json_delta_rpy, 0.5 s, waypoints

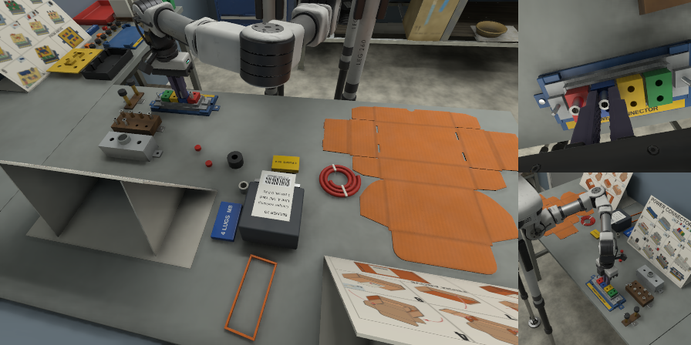R 398 -394 62, 0 0 -100, -3 -100 0, 11. Base. Camera 996 -6 524, -57 -16 -81, -18 98 -7

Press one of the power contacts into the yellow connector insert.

{"arm": {"position": {"x": -0.1, "y": 0.0, "z": 8.1}, "grip": 0.23}, "base": {"forward": -0.1, "left": 0.0, "turn_left": 0.0}}
